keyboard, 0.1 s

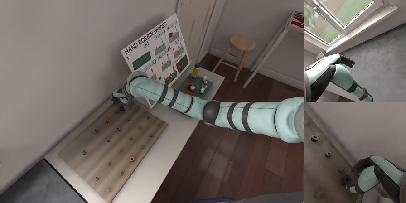R -125 565 411, 0 100 0, -86 0 51, 32, tips 12 17 104, 20 62 105, 5 61 105. L -112 294 -304, 0 100 0, 100 0 8, 81, tips 13 10 103, 18 -89 104, 3 -90 105. Base. Camera 612, 2 79 61, 100 -3 0

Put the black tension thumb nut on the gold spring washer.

R> f8 x1
